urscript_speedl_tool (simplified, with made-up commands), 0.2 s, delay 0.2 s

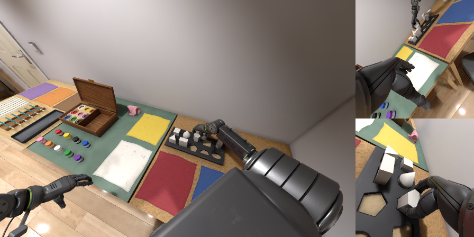R 133 658 466, -1 100 -1, -62 0 78, 37, tips 12 14 104, 20 63 105, 5 63 105, -8 36 47, -18 35 43. L -388 533 107, 0 100 0, -60 0 -80, 81, tips 13 10 103, 18 -89 104, 3 -90 105, -11 -90 102, -24 -88 86. Base. Camera 1495, 0 72 69, 100 0 0

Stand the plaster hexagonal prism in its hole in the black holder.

right: speedl(in_tool([0.000, 0.000, 0.010, 0.00, 0.00, 0.00]), a=5)
right: rq_move(185)
right: set_thumb([0.000, 0.000, 0.000])
right: set_index([0.000, 0.000, 0.000])
right: set_middle([0.000, 0.000, 0.000])
right: set_ring([0.000, 0.000, 0.000])
right: set_little([0.000, 0.000, 0.000])
left: speedl(in_tool([0.000, 0.000, 0.000, 0.00, 0.00, 0.00]), a=5)
left: rq_move(0)
left: set_thumb([0.000, 0.000, 0.000])
left: set_index([0.000, 0.000, 0.000])
left: set_middle([0.000, 0.000, 0.000])
left: set_ring([0.000, 0.000, 0.000])
left: set_little([0.000, 0.000, 0.000])
set_base([0.000, 0.000, 0.00])
